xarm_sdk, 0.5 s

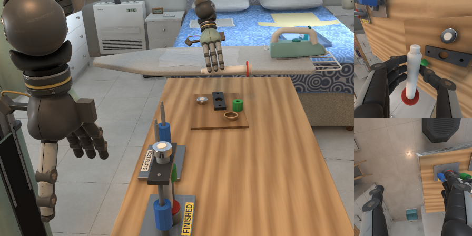R 433 -439 1161, 0 0 -100, 0 100 0, 126, tips 0 -75 145, 23 74 147, 0 74 147, -23 74 147. L 567 411 1021, 22 -58 -78, -4 80 -60, 23, tips 0 21 144, 23 -19 147, 0 -19 146, -23 -19 146. Base. Camera 699 -846 1494, -20 86 -47, 98 19 -6
right.set_servo_cartesian([433.3, -438.9, 1161.4, 180.0, -0.1, -180.0])
right.set_gripper_position(850)
right.move_thumb(0.0, -75.3, 145.1)
right.move_index(23.0, 73.7, 146.7)
right.move_middle(0.0, 73.7, 146.7)
right.move_ring(-23.0, 73.7, 146.7)
left.set_servo_cartesian([567.0, 411.0, 1020.9, -142.5, 8.8, -170.2])
left.set_gripper_position(154)
left.move_thumb(0.0, 21.1, 144.4)
left.move_index(23.0, -19.1, 146.7)
left.move_middle(0.0, -19.4, 146.4)
left.move_ring(-23.0, -19.4, 146.2)
base.move(0.0, 0.0, 0.0)

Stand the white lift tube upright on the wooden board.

right.set_servo_cartesian([433.4, -439.1, 1161.1, 179.9, -0.1, -180.0])
right.move_index(23.0, 73.6, 146.8)
right.move_middle(0.0, 73.6, 146.8)
right.move_ring(-23.0, 73.6, 146.8)
left.set_servo_cartesian([565.8, 392.1, 1032.0, -133.3, -4.7, -155.5])
left.set_gripper_position(52)
left.move_thumb(0.0, 9.9, 140.1)
left.move_index(23.0, -11.6, 144.6)
left.move_middle(0.0, -12.8, 144.5)
left.move_ring(-23.0, -13.5, 144.3)
